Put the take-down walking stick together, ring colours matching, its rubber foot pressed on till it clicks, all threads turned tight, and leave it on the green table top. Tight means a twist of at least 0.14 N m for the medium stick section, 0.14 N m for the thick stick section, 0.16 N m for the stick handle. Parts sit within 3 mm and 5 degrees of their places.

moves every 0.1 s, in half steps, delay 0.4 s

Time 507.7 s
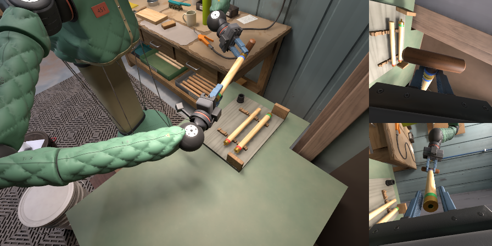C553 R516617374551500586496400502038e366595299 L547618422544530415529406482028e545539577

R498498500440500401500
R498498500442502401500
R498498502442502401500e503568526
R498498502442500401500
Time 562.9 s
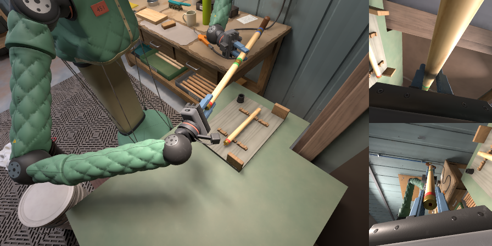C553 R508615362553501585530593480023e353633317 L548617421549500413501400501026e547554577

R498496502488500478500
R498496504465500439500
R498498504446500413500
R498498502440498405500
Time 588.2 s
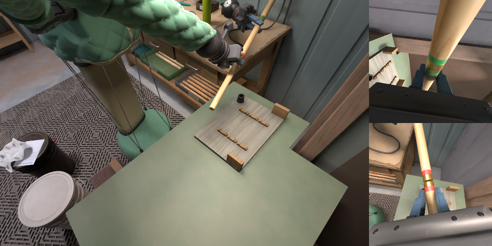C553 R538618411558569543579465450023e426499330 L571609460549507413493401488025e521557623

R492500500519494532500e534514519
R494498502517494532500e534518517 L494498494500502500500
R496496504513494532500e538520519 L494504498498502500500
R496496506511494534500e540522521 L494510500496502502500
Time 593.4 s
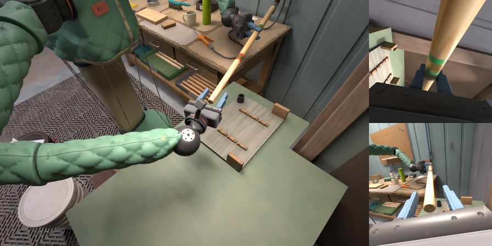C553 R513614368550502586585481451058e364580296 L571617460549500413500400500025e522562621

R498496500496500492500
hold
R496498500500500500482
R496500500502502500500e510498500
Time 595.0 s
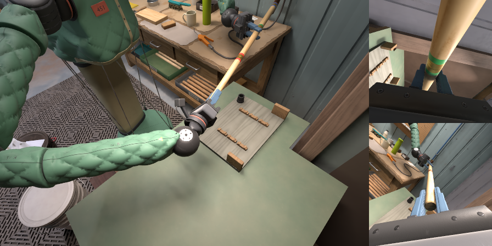C553 R512615369551501586551419471020e362590298 L571617460549500413500400500025e522562621

R498498500556502593500
R498496500556502593500e526454493
R498498500556502593500
R498496500556502595500
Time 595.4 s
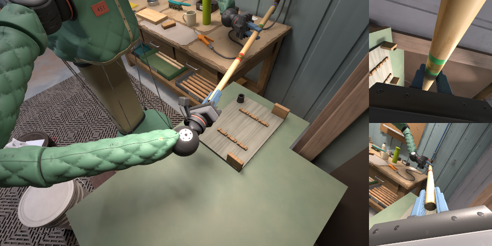C553 R512615369551501586571443459020e362587298 L571617460549500413500400500025e522562621

R496498500556502595500e528460497
R496496500556502593500
R498496500556502595500e534454499
R498496500556502595500
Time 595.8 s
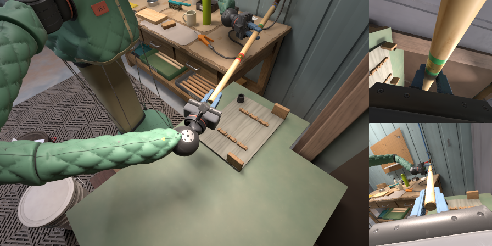C553 R512615369551501586584519450020e365577296 L571617460549500413500400500025e522562621

R498496500556500595500e536454501
R496498500556500595500e538452503 Le508502492
R496496500556500595500
R496496500556500593500e542452505 Le510500490
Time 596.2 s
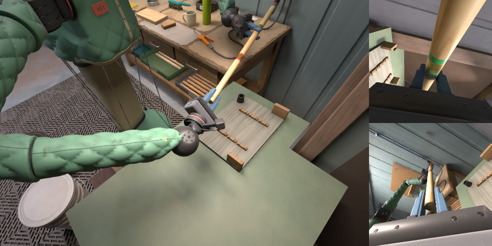C553 R512614369551501586547584471020e368568295 L571617460549500413500400500025e522562621

R496498500556500593500
R498496500558500595500e544450509
R498496500556500593500
R498494500556500593500e548454513
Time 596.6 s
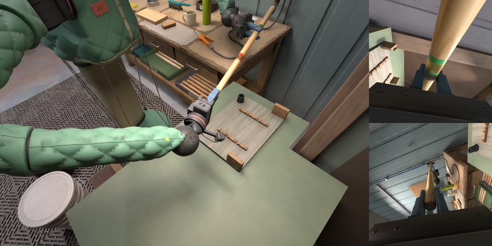C553 R512615369551502586481598510020e373557295 L571617460549500413500400500025e522562621

R496496500556500593500e550454515
R496496500558500593500e552454517
R496498500556500593500
R498496500558500595500e559452523
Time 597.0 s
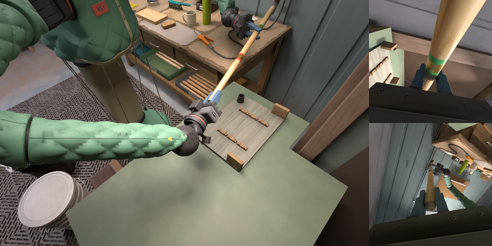C553 R512615369551502586426552543020e379546297 L571617460549500413500400500025e522563621

R498496500558500595500
R498496500556500595500e546470519
R496498500556500595500e528492509
R494498500556500593500e518506504
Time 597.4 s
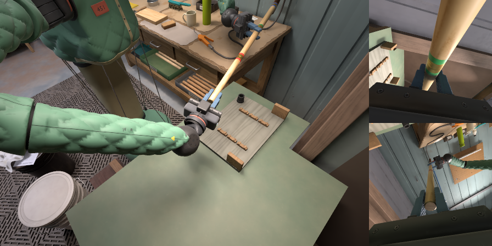C553 R512614369551501586417476549020e386536299 L571617460549500413500400500025e522563621

R494498498558500595500e514510502
R496496500558500593500e518508504
R496496500558500593500e518508504
R498496502558500593500e516510502
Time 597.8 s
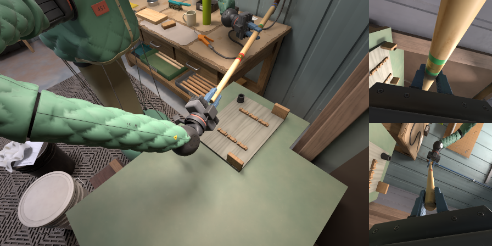C553 R513614369551501586458413526020e392528303 L571617460549500413500400500025e522563621

R496496500558500595500e516512502
R496496500544500569500e514512502
R496496500523500532500
hold
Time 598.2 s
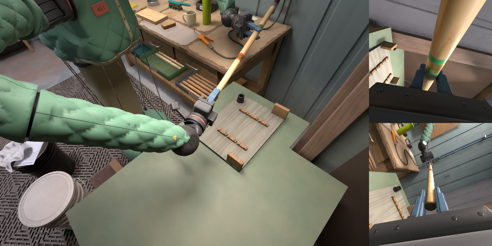C553 R512615369551502586524404487020e392527303 L571617460549500413500400500025e522563621

hold
hold
hold
R496496500502500498513
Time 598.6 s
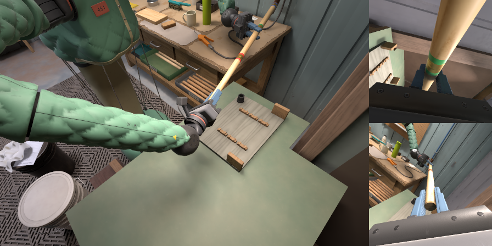C553 R512615369551502586559427466020e392528303 L571617460549500413500400500025e522563621

hold
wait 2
R498498498496500490500e502526494
R498498498475500457500e476560481
R496498498454498421500
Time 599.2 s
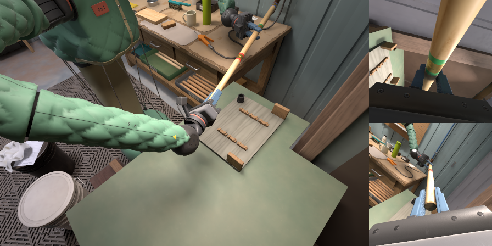C553 R512614369551502586559427466032e392527303 L571617460549500413500400500025e522563621

R494498496444498403500
R496496498442498399500
R496498500444500403500e484560490
R498498500442500399500 L498496500
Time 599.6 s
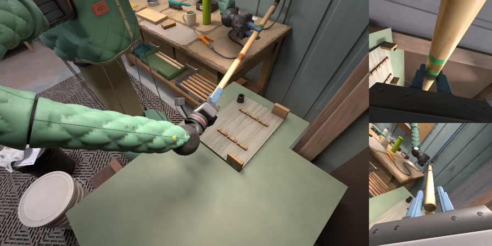C553 R513614369551501586543413475033e388533301 L571617460549500413500400500025e522563621

R496498500442500401500
R496498500442500401500e486556496 Le510498488
R496496498442498401500
R498496500440498399500
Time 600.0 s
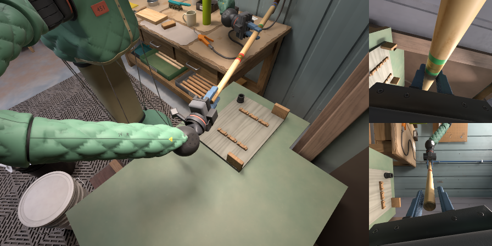C553 R512614369551501586473405517033e380546297 L571617460549500413500400500025e522563621

R496500498442500401500
R496498500444500403500e490550500
R496498500442500401500
R498496500440500399500
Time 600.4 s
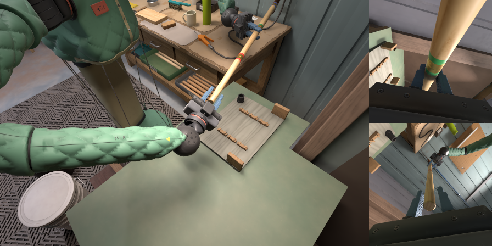C553 R512614369550501586421461546033e374557295 L571617460549500413500400500025e522562621

R498498500442498401500
R496498500444498403500e498550506
R496498500442498401500
R496496500442500401500
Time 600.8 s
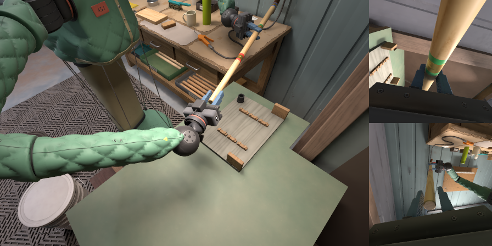C553 R512614369551501586422542546033e369567295 L571617460549500413500400500025e522563621

R498498500442500401500e498550508
R498496498444498401500
R498496500442498399500
R496498500442500399500e498554512
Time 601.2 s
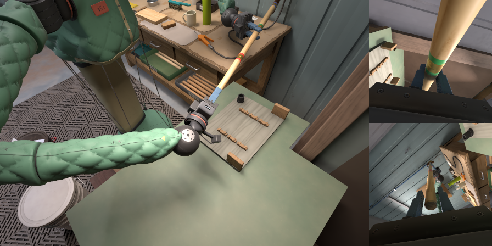C553 R512614369550502586474596513033e365577296 L571617460549500413500400500025e522562621

R496498500442500399500
R498496500442498401500
R498498500442498401500
R498498500442498401500e504556518
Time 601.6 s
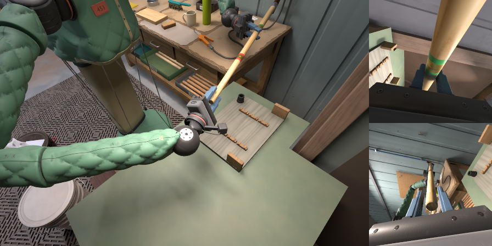C553 R512614369551502586543586473033e362588298 L571617460549500413500400500025e522563621

R496498500442498399500
R496496500448500411500e504550518
R496498500469500445500
R498496500490500478500
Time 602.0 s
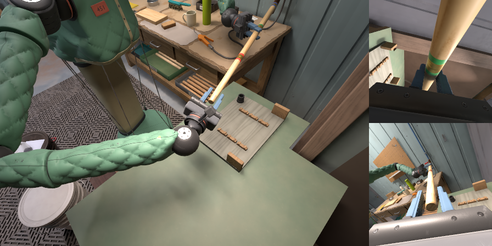C553 R512614369551502586584520450033e360598300 L571617460549500413500400500025e522563621

hold
R498498500500500500467
hold
R496496500
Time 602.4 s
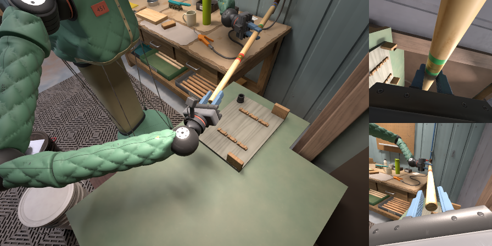C553 R512614369551501586580462453033e358607303 L571617460549500413500400500025e522563621

hold
R498496500506500510500
R498498500527500543500
R498498500548502577500e516462488
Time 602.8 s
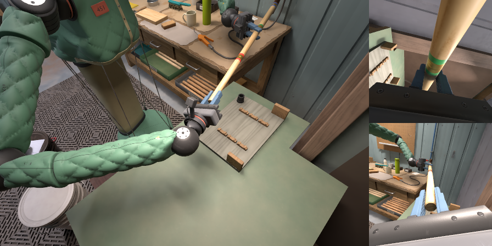C553 R512615369551501586579461453021e359607303 L571617460549500413500400500025e522563621

R496496500558502595500
R496494500558502599500
R498498500558502599500e520454486
R498498500558502599500
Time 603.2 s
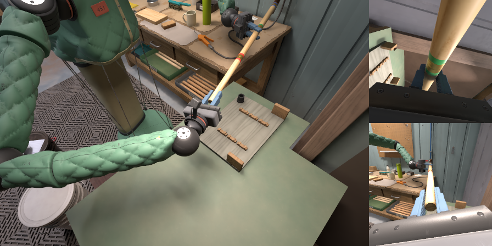C553 R512615369551501586585485450020e359606303 L571617460549500413500400500025e522563621

R498496500558502597500
R496496500558502601500e524456491
R496496500560502601500e526450491
R496498500558500597500
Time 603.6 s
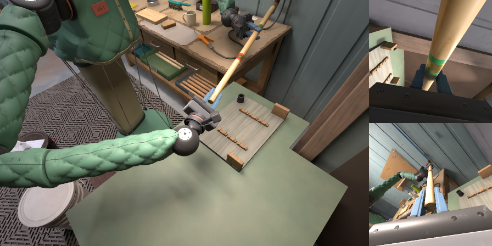C553 R512615369551501586567563460020e361595299 L571617460549500413500400500025e522563621

R498496500558500597500
R498496500560500599500e532458495
R498496500560500599500
R496496500560500599500
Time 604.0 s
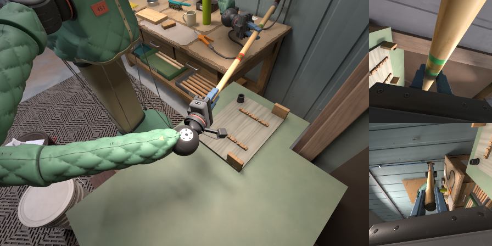C553 R512615369551501586504600496020e363584297 L571616460548500413500400500025e522563621

R496496502560500599500e534456499
R496496500560500597500
R498496500558500597500
R498498500558502599500e536454501
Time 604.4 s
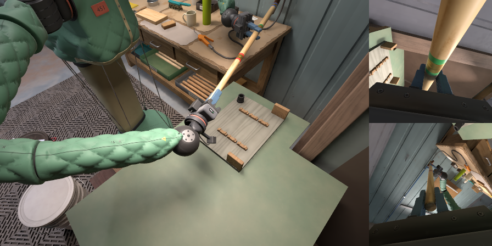C553 R512615369551502586439571535020e366574296 L571617460549500413500400500025e522563621

R498496500560502599500 Le510498490
R498496500560502599500
R498494500560500599500
R496498500558500597500e544454509
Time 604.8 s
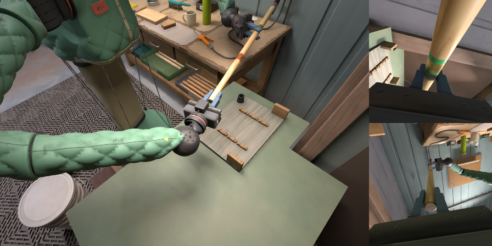C553 R512615369551502586414496551020e370564295 L571617460549500413500400501025e523562621

R496496500560500599500
R496496500558500597500e550450513
R496496500560500599500
R498496500560500599500e552448517
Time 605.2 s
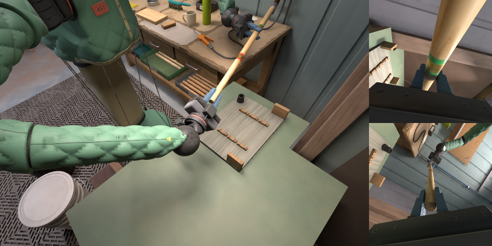C553 R512615369551501586446422533020e375554296 L571617460549500413500400500025e523562620

R496498500560500599500
R498496500554500589500e554454521
R496496500533500553500
hold
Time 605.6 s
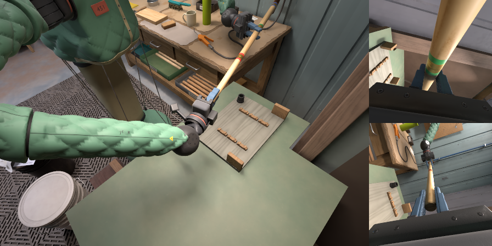C553 R512615369551501586513401493020e382542298 L571617460549500413500400500025e523562620

R494496500504500502500
hold
hold
R498498500502500498513
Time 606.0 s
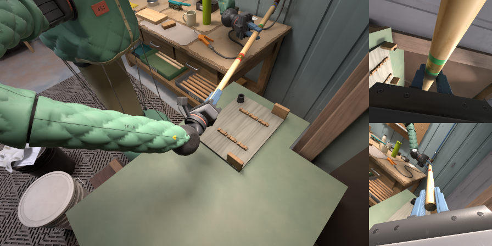C553 R513614369551502586559427466020e389532301 L571617460549500413500400500025e523562620

hold
hold
hold
R496496498496500490500
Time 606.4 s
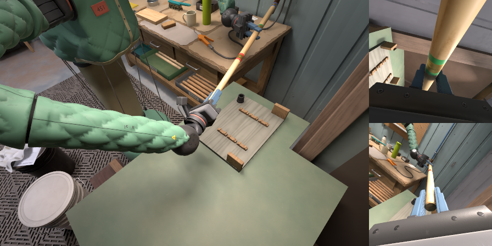C553 R512614369551502586559427466020e389531301 L571617460549500413500400500025e523562621

R496496498475500455500
R496498500452498421500e486548488
R496498498442498405500
R496496498442500401500e482558488
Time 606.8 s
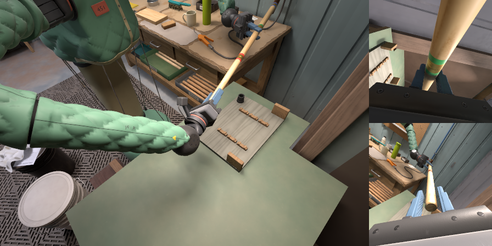C553 R513615369551501586559427466033e389532301 L571617460549500413500400500025e523562621

R496498498442500399500
R496498500442498401500
R496498500442498401500
R498496500442498401500e488554496 Le510498488
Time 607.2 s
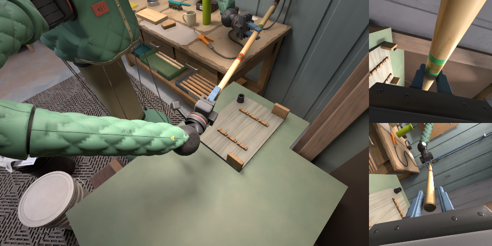C553 R513614369551501586509400496033e383540298 L571617460549500413500400500025e523562621

R498496498444500403500
R498498500442500401500
R496500500442500401500e492556500
R496496500442498403500
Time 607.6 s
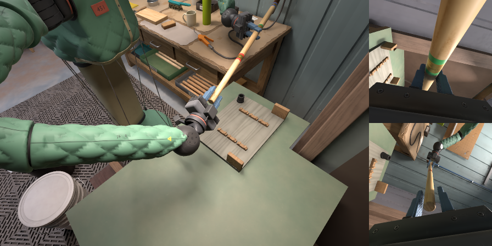C553 R512614369550501586442427535033e376552296 L571617460549500413500400500025e523562621

R496496500442498403500
R496498498442500399500e490552502
R496498498442500399500
R498496500442498399500
